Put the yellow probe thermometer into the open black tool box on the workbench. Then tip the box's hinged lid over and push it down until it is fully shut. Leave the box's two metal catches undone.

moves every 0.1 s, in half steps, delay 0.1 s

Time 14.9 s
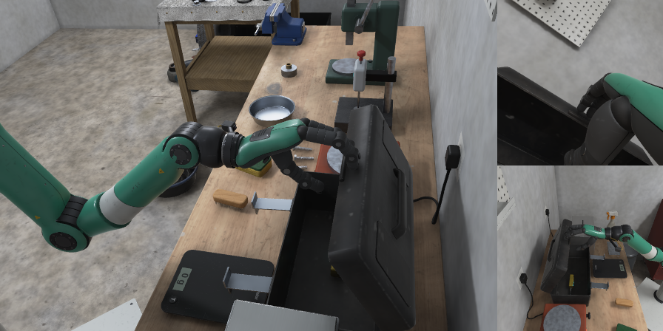C541 R524636397576562478559421483075t521509653i530604655m506604655

R500500500m500502500
hold
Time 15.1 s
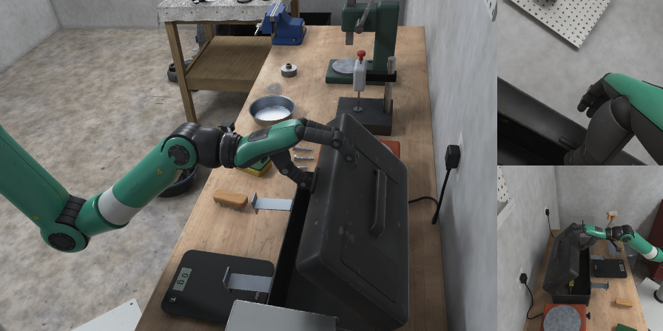C541 R524636397576562478559421483077t521508653i530606655m506605655

hold
Rt500503501
R494510503
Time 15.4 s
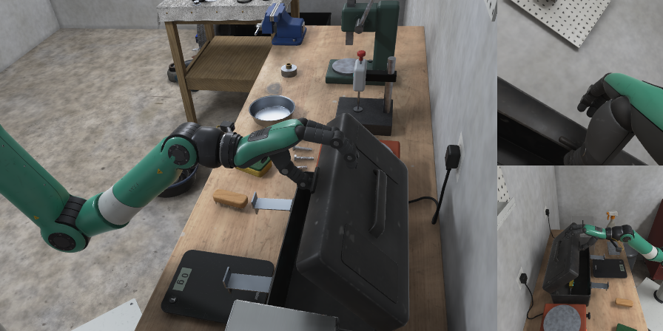C541 R524636397576562478559421483078t521508653i530606655m506606655

R481528505501500503500t500504501
R470550508502500505500t500503500
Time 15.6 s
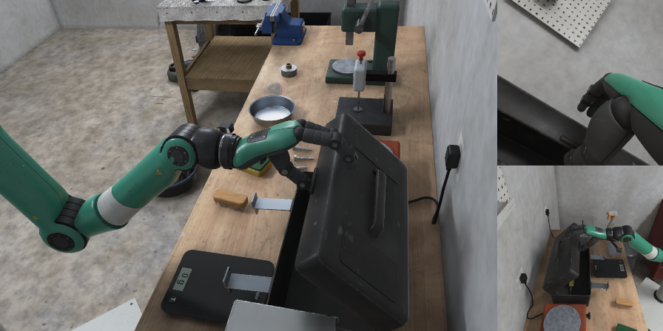C541 R523638398575562479560422483077t521509654i530606655m506606655

R465564510502500508500
R465570510503500511500
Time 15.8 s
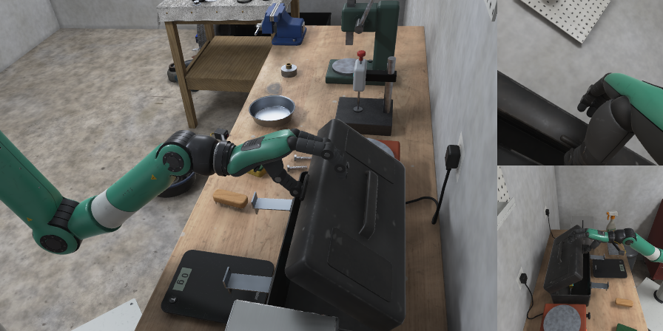C541 R519644399574564479562423482076t521510654i530606655m506606655

R469570506503500511500
R475564504502500508500
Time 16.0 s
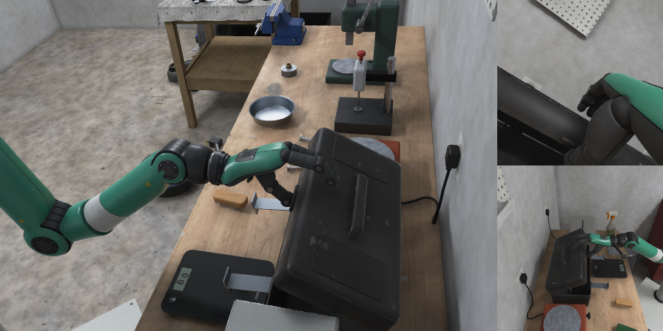C541 R515652400571567480565426482076t521510654i530606655m506606655

R477556501502500508500
R478546502
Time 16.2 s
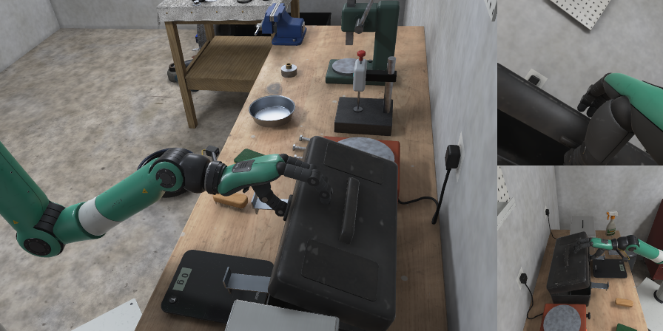C541 R512659400569569480567428481076t522510654i530606655m506606655

R476532505t500501499
R475524509
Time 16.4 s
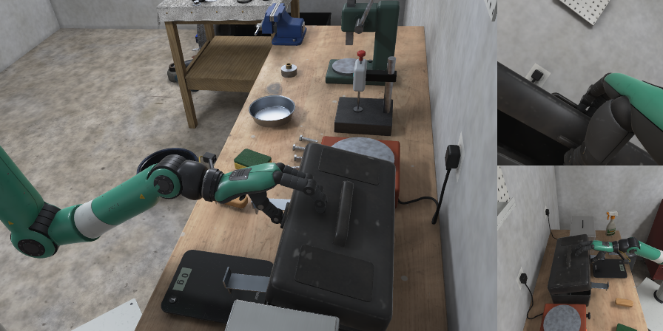C541 R510664400568570481568429481076t522510654i530606655m506606655

R475516507501500503500
R475512507
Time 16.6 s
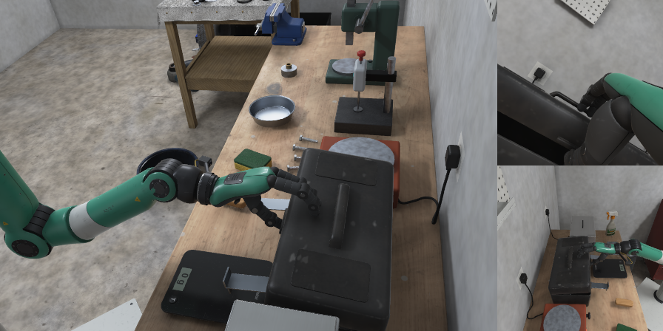C541 R507667401568570481568429481077t522509653i530606655m506606655

R475512507501500503500t500503500
R477514508502500505500
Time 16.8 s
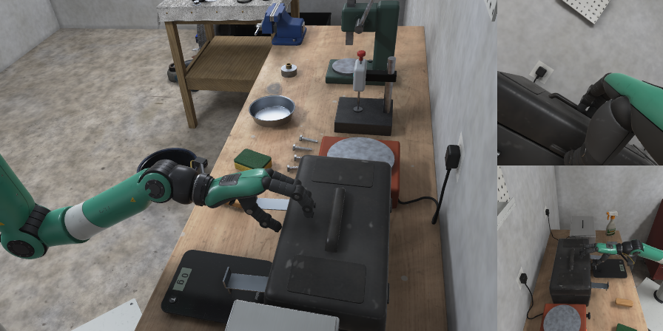C541 R504668402568571481568430481076t522510653i530606655m506606655

R482518508501500507500t500500501
R486522508501500507500
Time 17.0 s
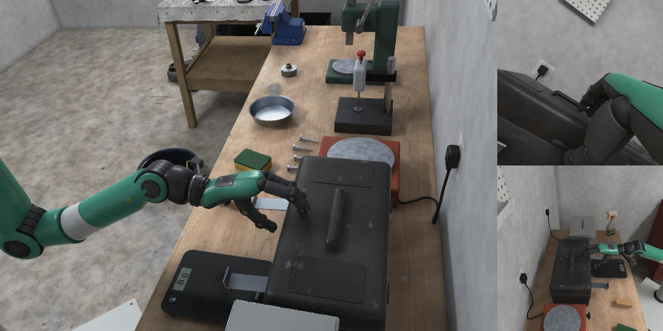C541 R501669403566572481570431480075t522511653i530606655m506606655

R486522508503500506500t500499500
R490516506
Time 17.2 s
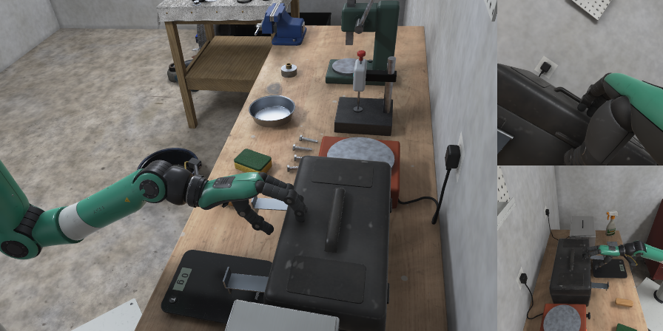C541 R500672404565574481571433480077t522510653i530607655m506608655

R495514504500500504500i499498500m500496500
Ri499496500m500493499
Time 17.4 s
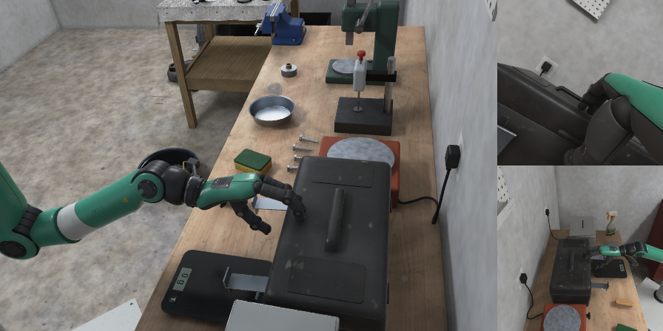C541 R499672404565574482571433479081t522510653i530610654m506612655

Ri500494500m500492499
Ri500493500m500491499
R497498501t500492501i500501501m500498500
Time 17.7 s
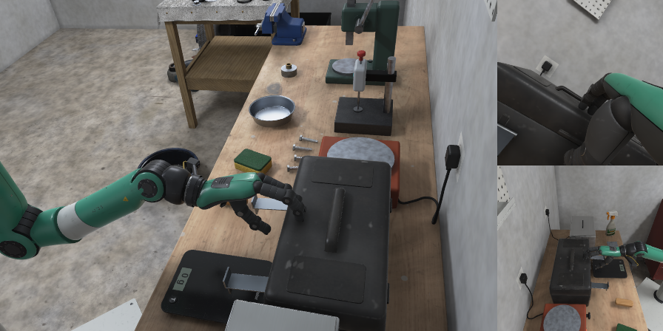C541 R499672404564574481571433480081t522510653i529610654m505612654

R497476501502500505500t500487500i500507501m501505500
R496454500503500506500t500484500i500516500m501513500
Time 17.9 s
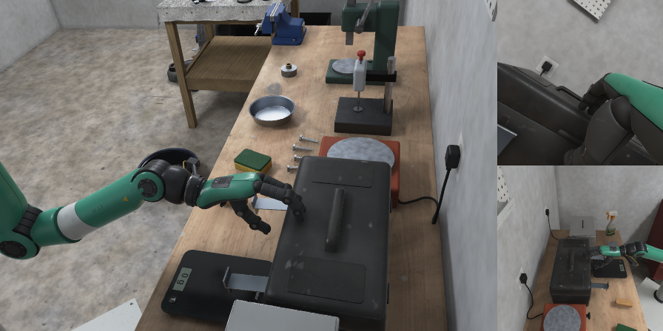C541 R499672404564575481572433480082t522508653i529610654m505610654

R493438501t500486499i500516499m500519500
R486434504501500503500t500489499
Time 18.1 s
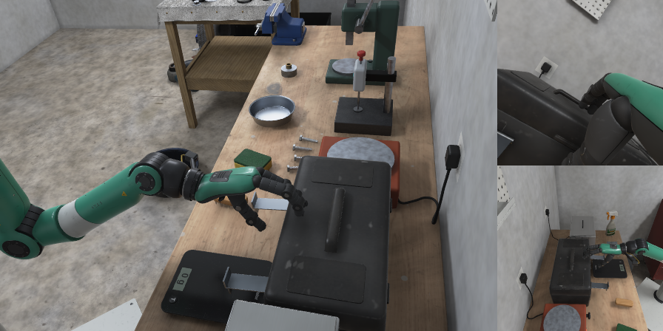C541 R498667404562576482573435479100t522497653i529619655m506617655

R480436507502500505500i500504499
R475436507502500505500
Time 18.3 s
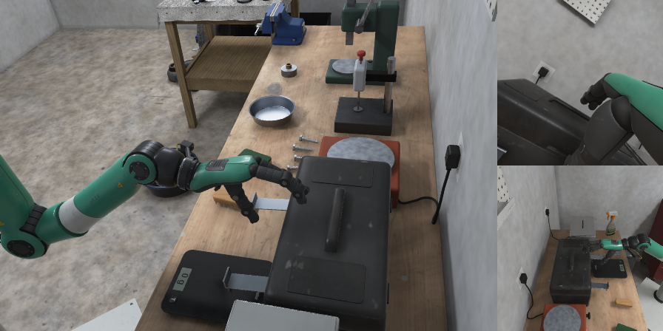C541 R497660405562577483574436479119t521489653i530628654m506628655

R471438507502500505500
R473442508t500499500
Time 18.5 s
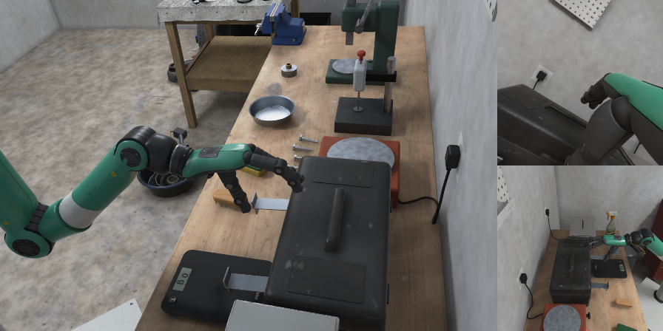C541 R494653406560578483575438478119t522487652i530630654m506630655

R477452508501500503500
R484466505501500503500
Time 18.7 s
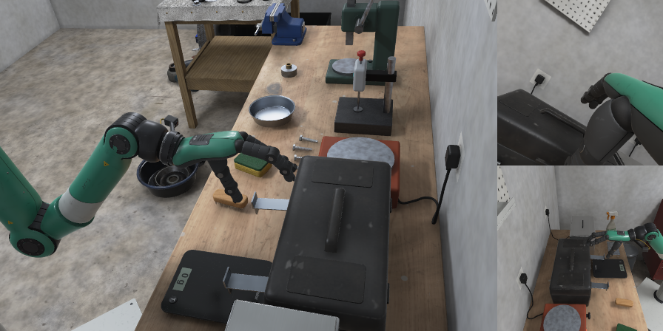C541 R491647406559579483576439478119t521486652i530630654m506630655

R492484502
hold
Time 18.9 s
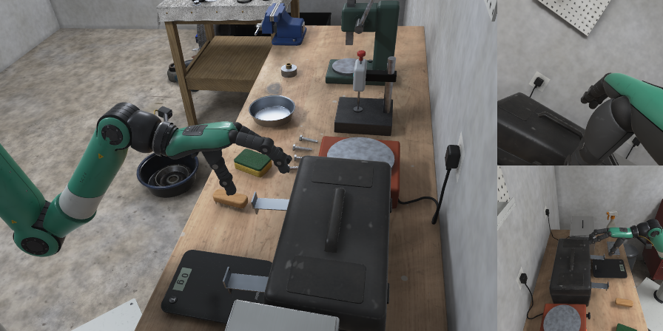C541 R489643407558580484576439478119t521486652i530630654m506630654

hold
hold
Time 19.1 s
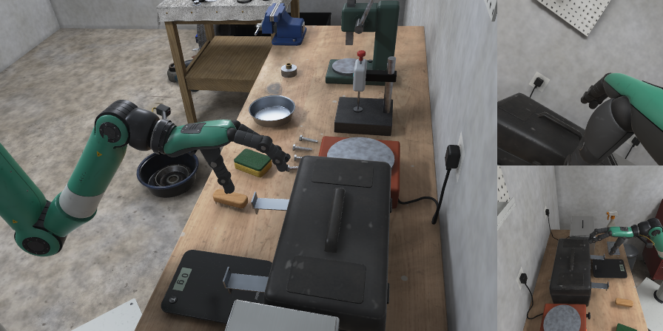C541 R488642407558580484577440478119t521486652i530630654m506630654

hold
hold
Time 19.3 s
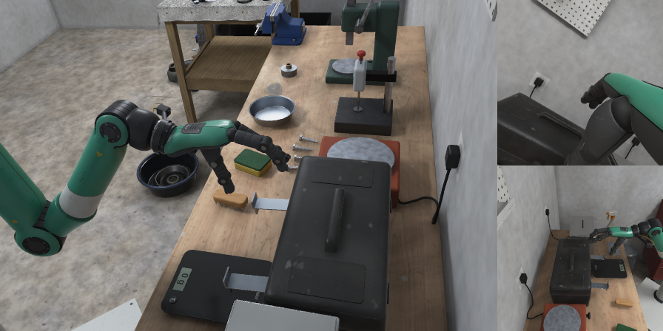C541 R488642407558580484577440478119t521486652i530630654m506630654

hold
hold
